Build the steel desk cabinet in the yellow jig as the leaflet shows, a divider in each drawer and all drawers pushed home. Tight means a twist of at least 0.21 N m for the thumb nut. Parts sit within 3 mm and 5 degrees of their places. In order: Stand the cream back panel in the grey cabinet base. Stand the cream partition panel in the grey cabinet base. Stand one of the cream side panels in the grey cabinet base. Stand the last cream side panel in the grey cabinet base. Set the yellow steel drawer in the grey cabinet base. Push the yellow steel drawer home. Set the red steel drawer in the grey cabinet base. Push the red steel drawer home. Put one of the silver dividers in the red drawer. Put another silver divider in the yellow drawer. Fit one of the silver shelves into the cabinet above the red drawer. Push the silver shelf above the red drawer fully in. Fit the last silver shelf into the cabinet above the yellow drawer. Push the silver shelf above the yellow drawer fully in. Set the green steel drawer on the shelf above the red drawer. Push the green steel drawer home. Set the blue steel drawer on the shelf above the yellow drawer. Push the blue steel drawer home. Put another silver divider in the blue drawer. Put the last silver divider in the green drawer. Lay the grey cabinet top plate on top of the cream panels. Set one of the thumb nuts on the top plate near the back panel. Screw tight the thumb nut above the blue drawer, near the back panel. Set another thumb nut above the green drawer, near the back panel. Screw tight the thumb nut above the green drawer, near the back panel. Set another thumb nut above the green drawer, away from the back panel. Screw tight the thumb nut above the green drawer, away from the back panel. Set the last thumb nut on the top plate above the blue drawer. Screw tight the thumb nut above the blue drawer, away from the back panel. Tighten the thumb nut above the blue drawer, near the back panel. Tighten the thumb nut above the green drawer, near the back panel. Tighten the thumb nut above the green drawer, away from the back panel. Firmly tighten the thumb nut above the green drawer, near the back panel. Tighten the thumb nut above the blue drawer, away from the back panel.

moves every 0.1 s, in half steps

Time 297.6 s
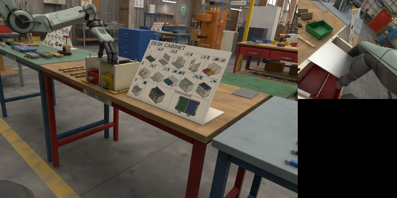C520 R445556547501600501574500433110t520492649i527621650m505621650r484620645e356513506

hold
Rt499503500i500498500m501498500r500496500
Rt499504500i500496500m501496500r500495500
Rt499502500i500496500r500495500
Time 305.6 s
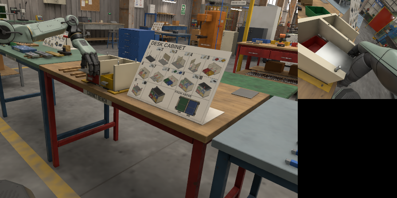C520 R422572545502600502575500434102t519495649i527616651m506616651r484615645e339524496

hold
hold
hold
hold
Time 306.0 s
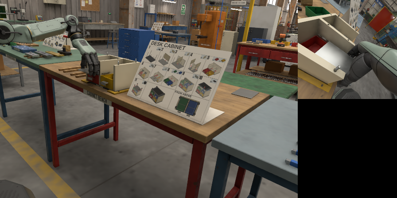C520 R422572545502600502575500434102t519495649i527616651m506616651r484616645e339524496

hold
Rt500513502i500493501m500496500r500497500
Rt499500500i500499500m500499500r500500501
Rt500499500i500501500m500501500r500501500
Rr500501500
Rt500501500i500501500m500501500r500501500
Rt500500501i500501500m500501500r500502500
Rt500497499i500502500m500506500r500505500
Rt500495499i500505499m500508500r500508500
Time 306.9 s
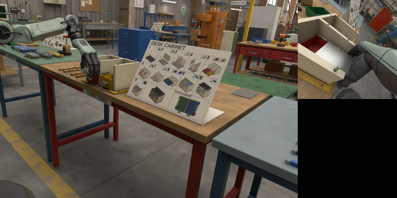C520 R422572545502600502575500434109t519492648i527620650m506619651r484619645e339525496

Rt500495499i500507498r500507500
Ri501506498
Ri501504498m500501499
Ri501502499
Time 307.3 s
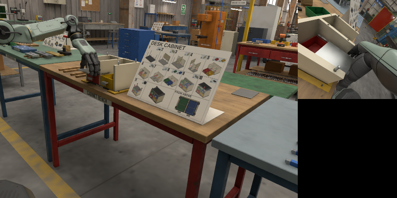C520 R421572545502600502575500434115t519487647i527627648m506626650r484626645e339525496

hold
Ri500498501
Ri500495502
Ri500494502
Ri500494501
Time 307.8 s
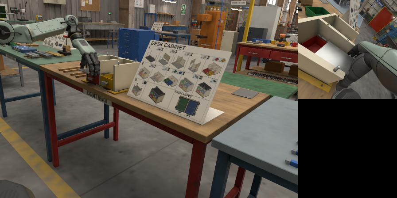C520 R422572545502600502575500434115t519487647i527623649m506626650r484626645e339525496

R490500490i500495501
R474500470i500495501
R458500453i500502500
R450500443i500503500
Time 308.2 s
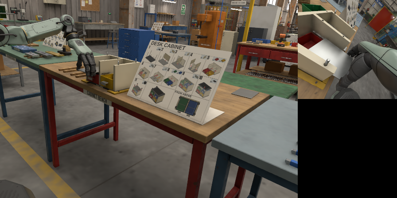C520 R416572539502600502575500434115t519487647i527618650m506626650r484626645e334527490

R465500436506510497500i500507499
R499502431517524491500
R523504440520530488500
R536502464516526489500
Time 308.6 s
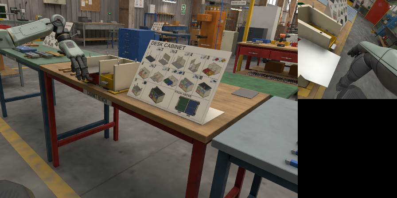C520 R414572525509599512565503424115t519487647i527623650m506626650r484626645e326531479

R537500491511518492500
R529500515
R526500528500502498500
R527500531t501500500
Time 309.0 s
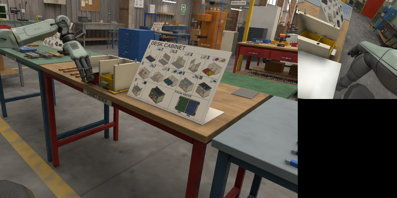C520 R422572527514598515558505419115t519487647i527623650m506626650r484626645e330530482

R529500533
R531500533
R526500530
R521498522
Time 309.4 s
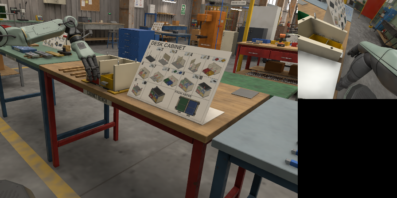C520 R428572534514598515558504419115t519487647i527623650m506626650r484626645e337527489

R513498514
hold
hold
R500500500
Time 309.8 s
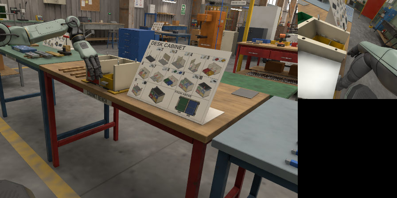C520 R430572536514598515558504419115t519487647i527623650m506626650r484626645e339526490

hold
hold
hold
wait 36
R489484484t500508501i500497500m500496500r500497500
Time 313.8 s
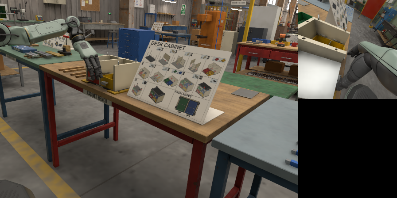C520 R430572536514598515558504419115t519487647i527623650m506626650r484626645e339526490

R483464467498500500500t500512501i500494500m500493500r500493500
R504442456496496503500t500508501i500492500m500490500r500490500
R530424455495494505500t500505500i500493499m500490500r500490500
R551418459495492505500t500504500i500499499m500495500r500495500
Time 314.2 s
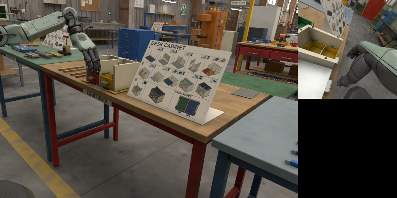C520 R431560527512598514560504420097t520498649i527613650m506615650r484615645e339527488

R562418463494490503500i500498499m500496500r500496500
R567416467493490503500t500506500i500497500
R567416467493490503500t500501500i500499500r500499500
R567416467494490503500r500499500
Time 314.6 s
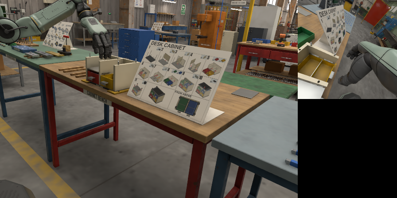C520 R445541519508599510567502425089t520503649i527610650m506611650r484612645e352522491

R566416465494490503500
R566416465494490501500
R565418467494490501500
R559422470494490501500
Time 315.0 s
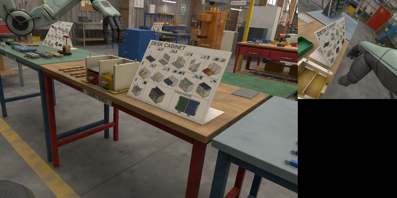C520 R460523511505600507572501431090t520502649i527611650m506611650r484611645e367513493

R552434474496492501500
R529462484
R509488496
hold
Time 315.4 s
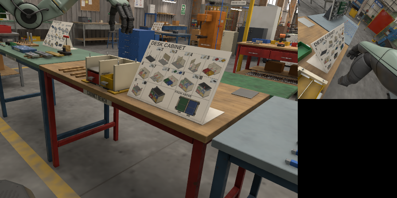C520 R467514507504600505575501434090t520502649i527611650m506611650r484611645e375507493

hold
hold
B503500500
B508500501
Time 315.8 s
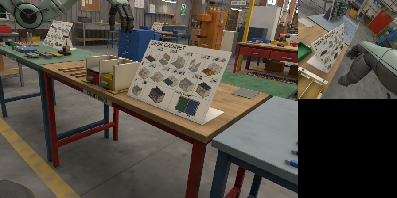C520 R467513507505600505575500434090t520502649i527611650m506611650r484611645e375507493

B514500502
B519500502
B525500503
B530500504
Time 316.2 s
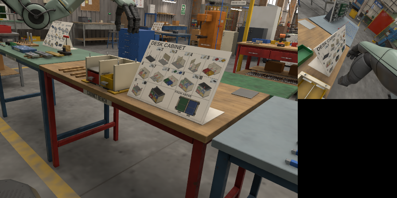C520 R473513510505600505575500434090t520502649i527611650m506611650r484611645e383507495

B535500504
B539500504
B544500505
B548500506
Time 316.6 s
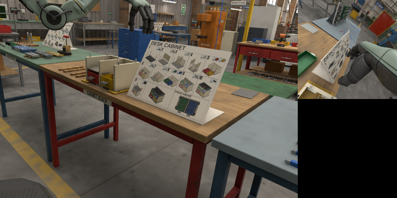C520 R491513516505600505576500435090t520502649i527611650m506611650r484611645e399507500

B552500506
B555500506
B557501507
R500500500 B559501507
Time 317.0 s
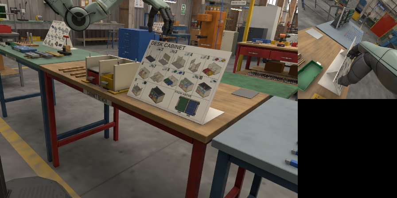C520 R513514526504600505577500437090t520502649i527611650m506611650r484611645e422507508

B562500505
B563500505
B564501508
B564501508
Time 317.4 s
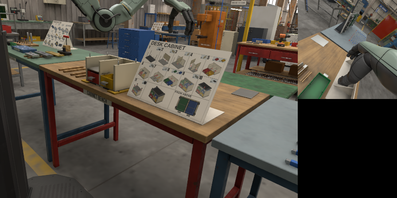C520 R539514537504600505579500438090t520502649i527611650m506611650r484611645e448507517

B564500505
B563500505
B562501508
B561501508
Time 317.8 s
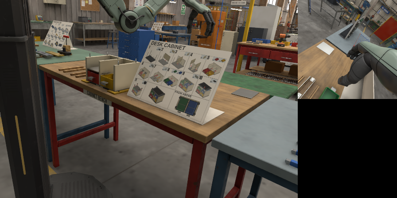C520 R565514549504600505580500440090t520502649i527611650m506611650r484611645e475507527

B559500505
B555500504
B552500506
B549500506
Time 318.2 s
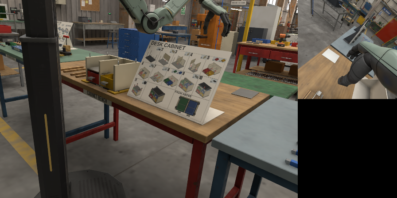C520 R588514559504600505581500441090t520502649i527611650m506611650r484611645e498507536

B546500505
B541500505
B536500505
B531500504
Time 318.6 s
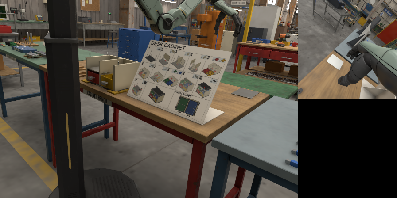C520 R605514568504600505582500442090t520502649i527611650m506611650r484611645e515507543

B527500503
B522500502
B516500502
B510500501
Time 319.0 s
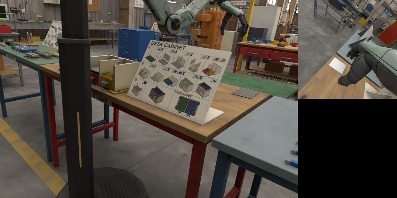C520 R614514573504600505582500443090t520502649i527611650m506611650r484611645e524507547

hold
hold
hold
hold
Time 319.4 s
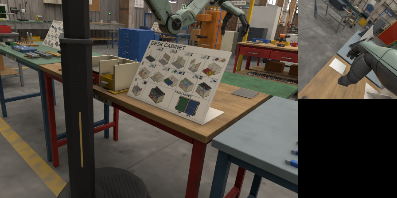C520 R614513573504600506582500443090t520502649i527611650m506611650r484611645e525507548

hold
R514526489498502500500
R528552476
R536572464496504503500
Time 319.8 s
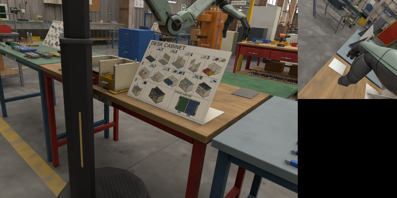C520 R618519570503600504582500442090t520502649i527611650m506611650r484611645e525508546

R541582459496506503500
R545590457496506501500
R545592457i500499500
R543590457498504500500
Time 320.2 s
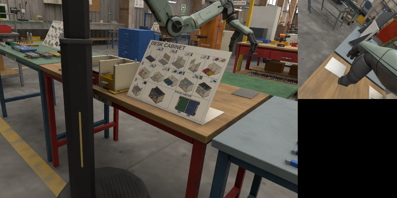C520 R627539561501600502580500439090t520502649i527611650m506611650r484611645e526509540

R542590455498506500500
R541592457498504498500
R537594460498502498500
R532592465
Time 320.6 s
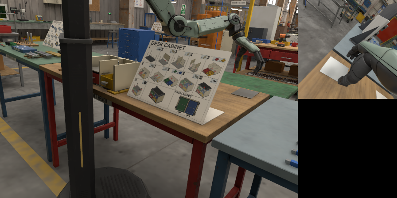C520 R636560551500600500578500437090t520502649i527610650m506611650r484611645e529508537

R524588475500502498500
R511576486
R503556495
R500530500
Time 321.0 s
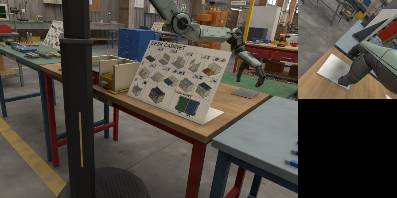C520 R639576547500600499577500436090t520502649i527610650m506611650r484611645e533505536

R500508500
hold
R500500500
hold
hold
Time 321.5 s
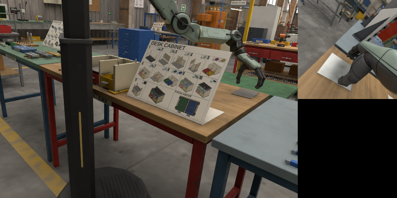C520 R639577547500600499577499436090t520502649i527610650m506611650r484611645e533505536

hold
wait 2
R502500502
hold
hold
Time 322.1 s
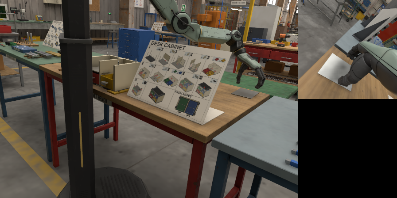C520 R639577548500600499577499436090t520502649i527610650m506611650r484611645e533505536

hold
R498522500
R500546500
R500552500
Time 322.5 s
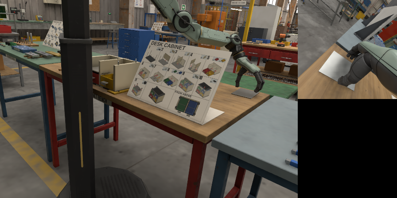C520 R639584548500600499577499436090t520502649i527610650m506611650r484611645e534503536

R502542500500500498500
R500526500
hold
hold
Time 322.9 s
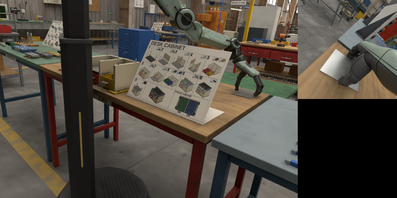C520 R640588548501600500577499436091t519501648i527610650m506611650r484611645e537500537

Rt501503500i500498500m499498500r500498500
Rt501506500i500495500m499495500r500495500
Ri500494500m500495500r500495500
Rt501507500i500494500m500495500r500495500
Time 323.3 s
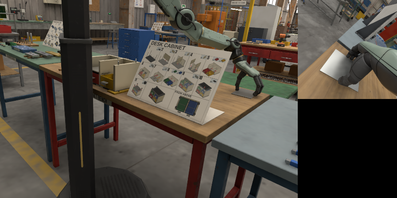C520 R640588548501600499577499436085t519504648i527606650m505608650r484606645e537500537

Rt501507500i500494500m500495500r500495500
Rt500502500i500494500m500495500r500495500
Rt500503500i500499500m500500501r500496500
Rt501513501i500494500m500497500
Rt501523500i500489500m500495500
Rt502531498i500484499m500492499
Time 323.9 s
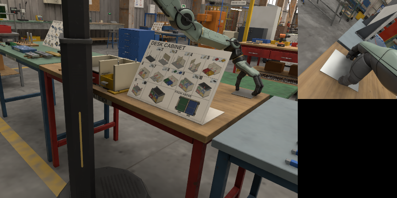C520 R640588548501600499577499436082t519505648i527604650m505608650r484600645e537500537

Rt502530498
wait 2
R498502498
R498494498
R500484498
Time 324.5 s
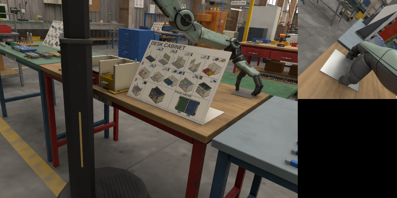C520 R639587548501600499577499436082t519505648i527604650m505608650r484600645e536502537

R500472500
R493456505500502500500
R484442513500508500500
R469432527498516500500
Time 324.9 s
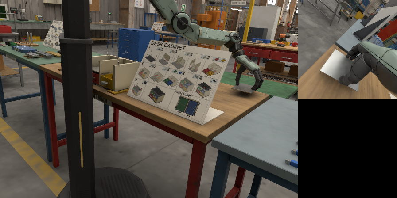C520 R638578549501600499575499434082t518505648i527604650m505608650r484600645e532505537

R451430540496522501500
R439434551498526502500
R431438554498530502500
R429440553498528500500
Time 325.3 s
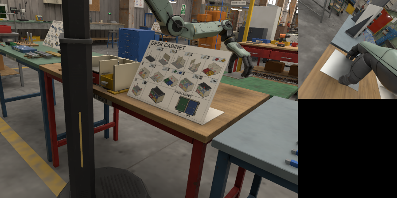C520 R625564559501600498561498421082t518505648i527604650m505608650r484600645e526508543

R429440553500526500500
R432446548500526502500
R441456540500522502500
R466474523
